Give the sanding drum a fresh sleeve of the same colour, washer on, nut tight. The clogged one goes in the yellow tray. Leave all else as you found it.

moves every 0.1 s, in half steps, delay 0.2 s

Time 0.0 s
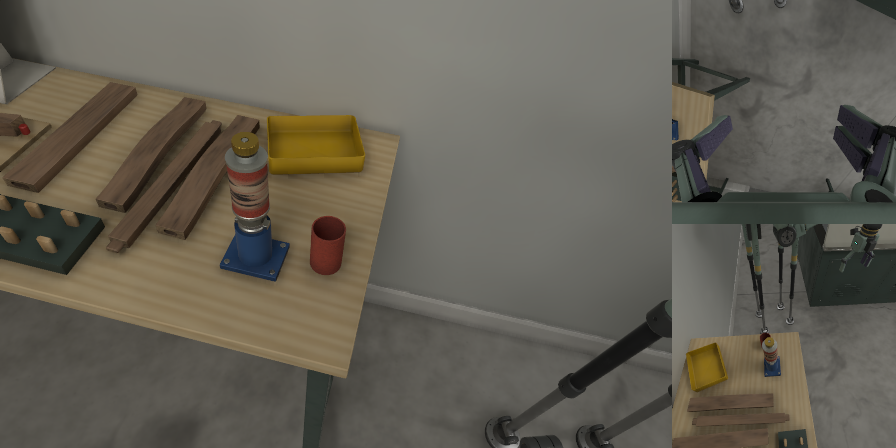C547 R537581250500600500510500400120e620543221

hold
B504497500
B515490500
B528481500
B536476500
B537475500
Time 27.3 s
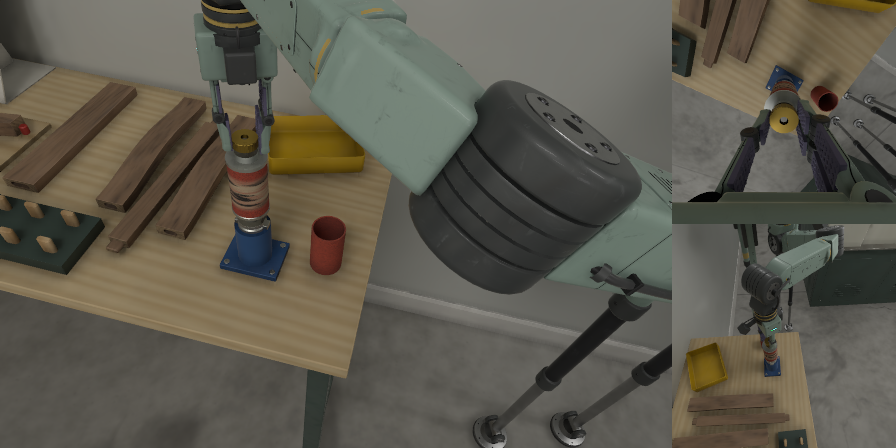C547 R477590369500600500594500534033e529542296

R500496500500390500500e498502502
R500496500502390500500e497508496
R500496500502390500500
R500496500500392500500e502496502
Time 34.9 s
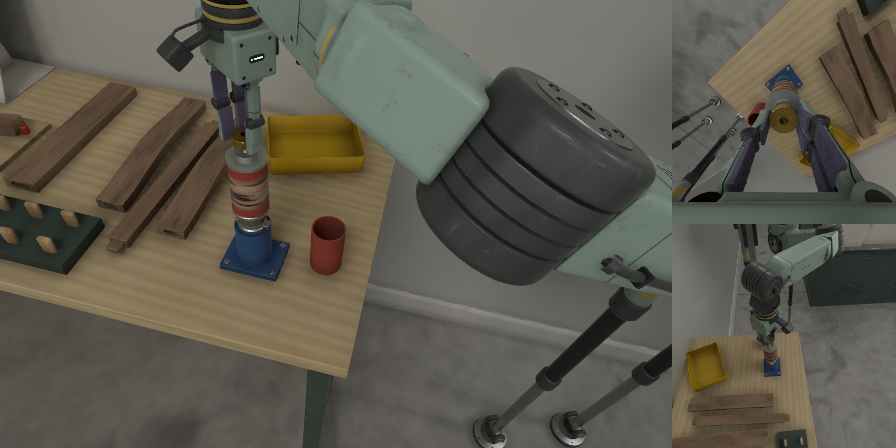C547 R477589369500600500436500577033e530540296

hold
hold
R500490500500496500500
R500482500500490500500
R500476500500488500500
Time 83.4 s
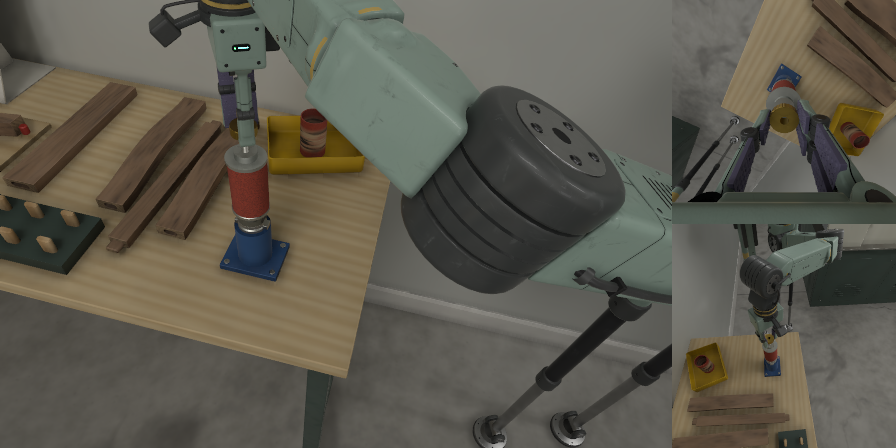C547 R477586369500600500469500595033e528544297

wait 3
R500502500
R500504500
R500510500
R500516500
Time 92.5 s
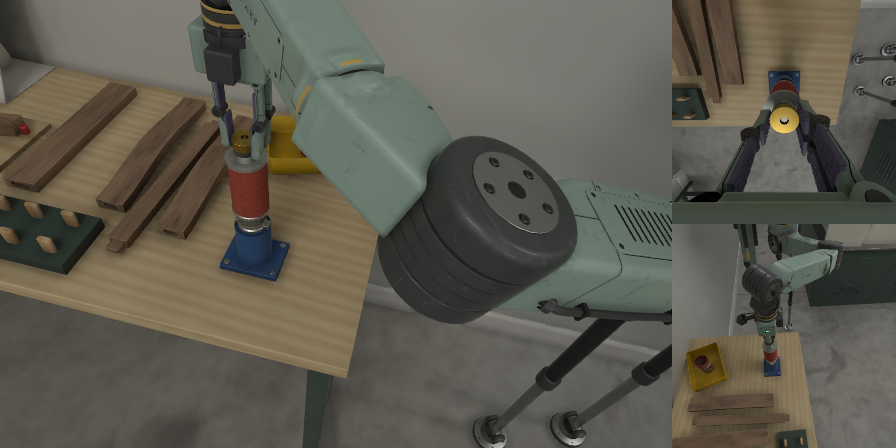C547 R477591369500600500590500456033e526553296

R500500500500608500500
R500500500500610500500
R500500500500612500500
R500500500500610500500e502494500
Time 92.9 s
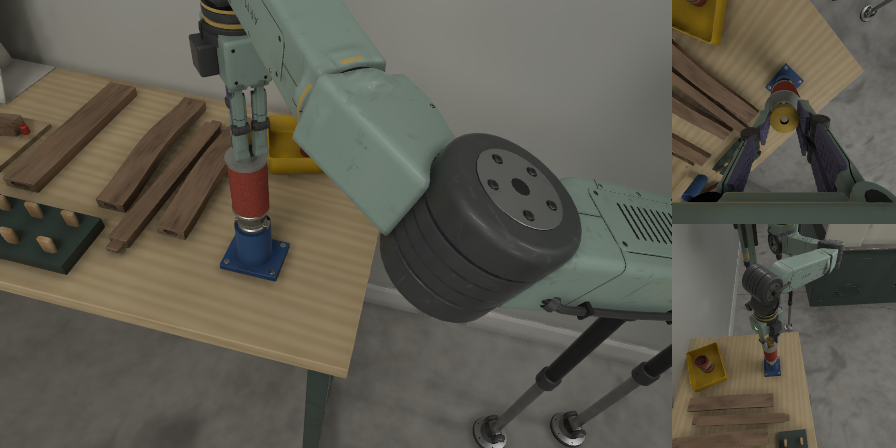C547 R477591369500600500529500404033e526552296

R500500500500608500500e504486499
R500500498500610500500
R500500498500602500500
R500500500500564500500
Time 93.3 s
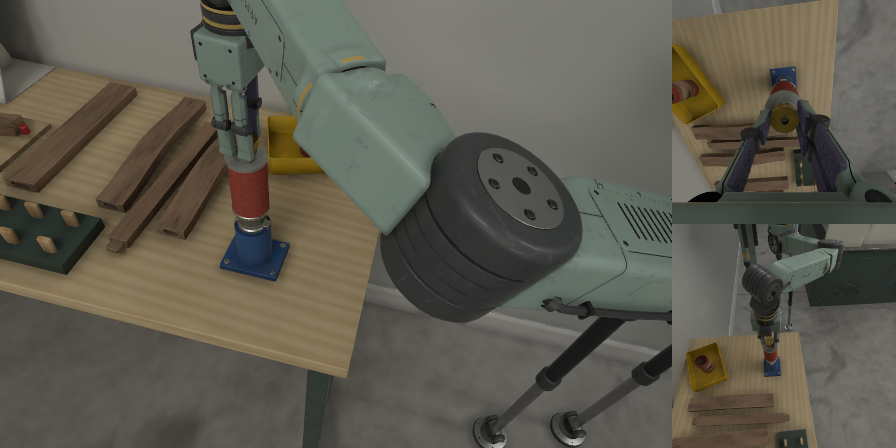C547 R477591369500600500458500409033e526552296

R500500500500524500500
hold
hold
R500500498500494500510
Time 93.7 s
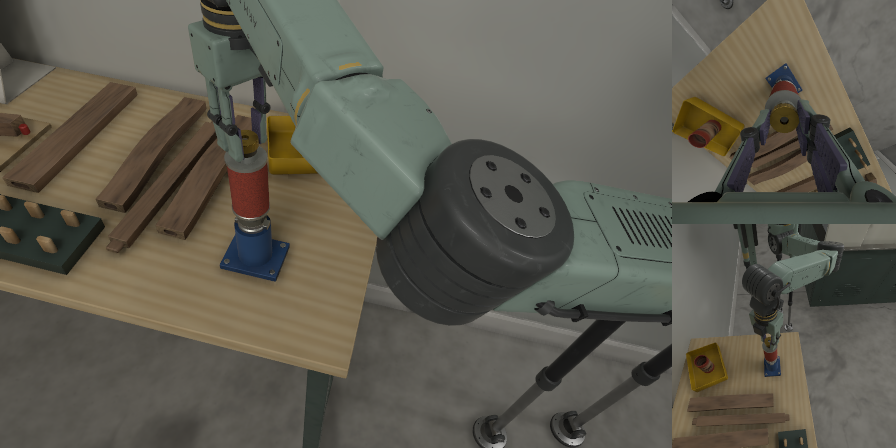C547 R477591369500600500426500432033e526553296

R500500498500480500509
R500500500500446500500
R500500502500410500500
R500500500500394500500
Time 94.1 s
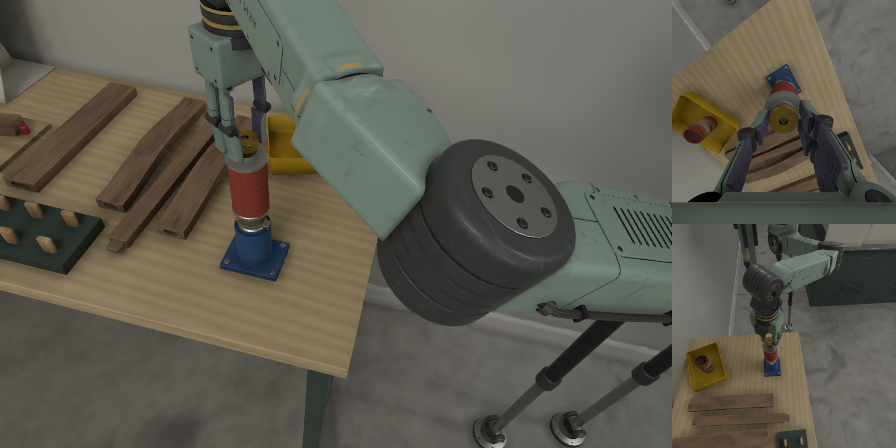C547 R477591369500600500441500419042e526552296

R500500500500392500500
R500500500500390500500
R500500500500388500500
R500498500500390500500
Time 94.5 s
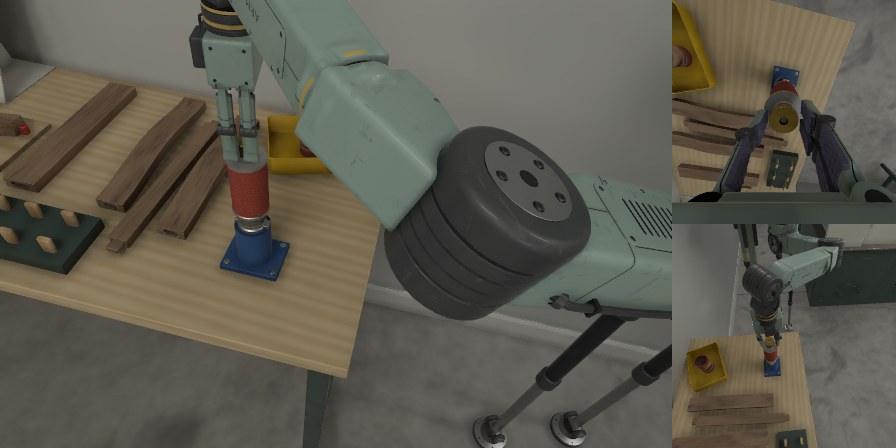C547 R477591369500600500518500402042e527549296

R500498500500388500500
R500500500500390500500
R500500500500390500500
R500500500502392500500e510476498
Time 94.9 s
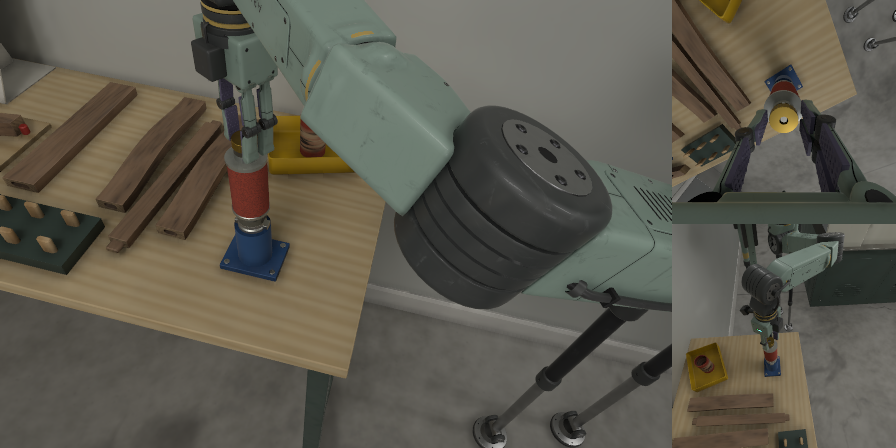C547 R477591369500600500585500447042e528546296

R500500500502392500500
R500500500500390500500
R500500500500388500500e500500500
R500500500500390500500
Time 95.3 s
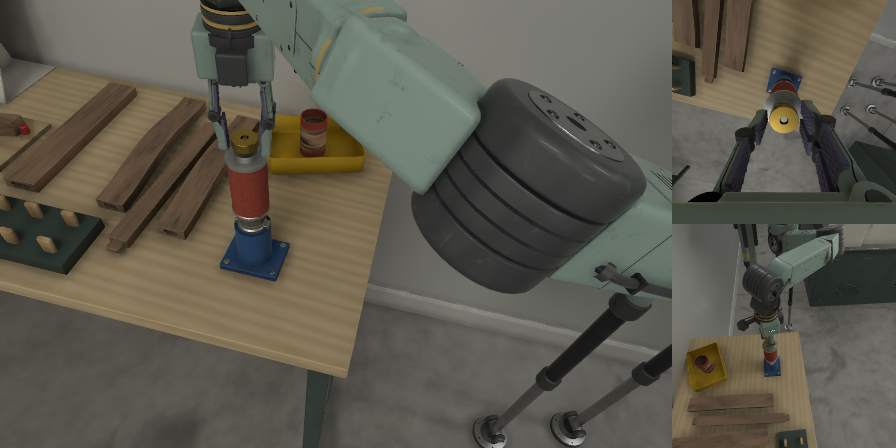C547 R477591369500600500597500526042e530541296

R500500500500392500500e498504500
R500498500500388500500e496506501
R500500500500390500500
R500502500500392500500e500500500
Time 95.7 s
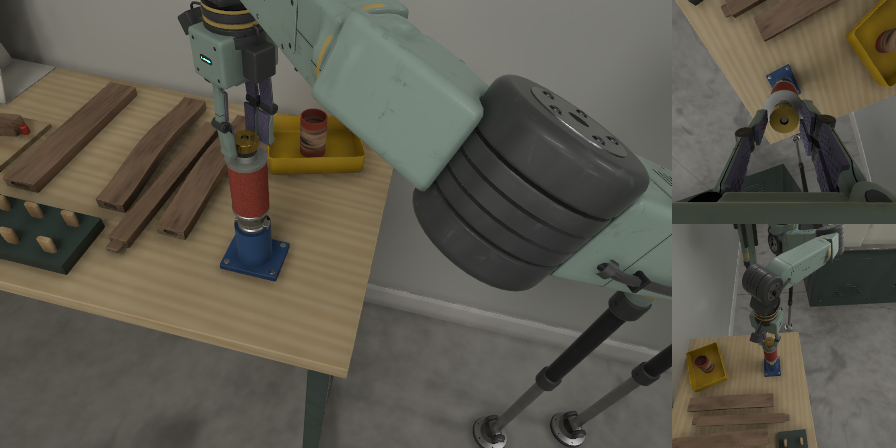C547 R477591369500600500555500584042e530541296

R500500500500392500500e498506500
R500500500500392500500
R500500500500392500500e500496502
R502500500500390500500e498504500
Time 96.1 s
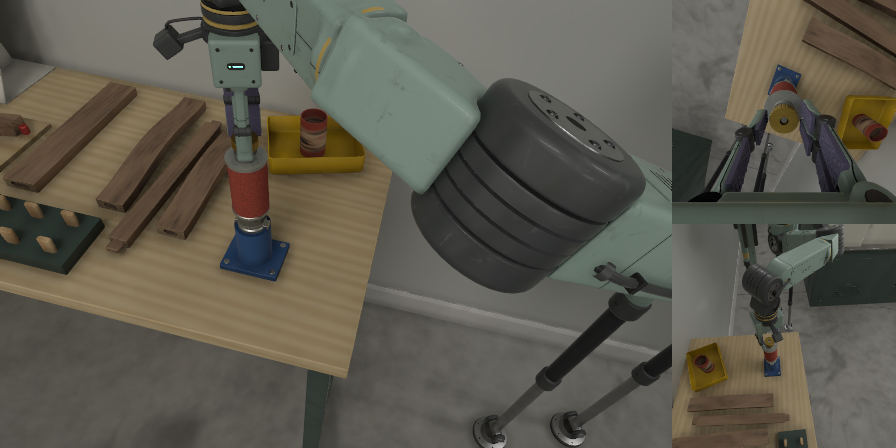C547 R477591369500600500476500597042e530542296

R500500500500388500500
R500500500500390500500e498504500
R500498500500392500500
R500502500502392500500
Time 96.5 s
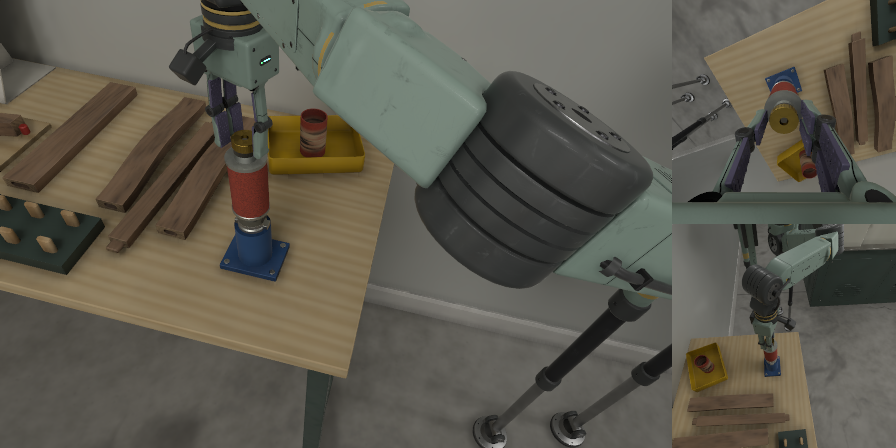C547 R477591369500600500408500538042e530541296

R500500500500400500460e506486501
R500498500500442500460
R500500502500492500460
R500502500500550500463
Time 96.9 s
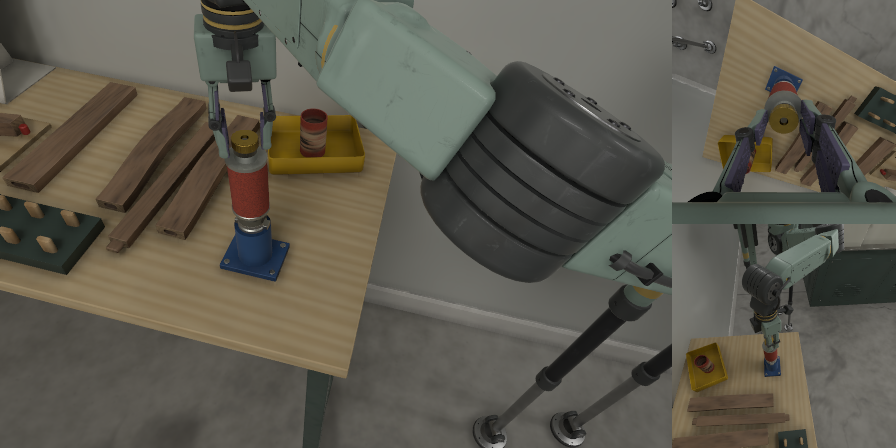C547 R477591369500600500403500475040e531540296

R498502500500590500500
R498502500500608500500
R498502500500610500500
R498502500500612500500
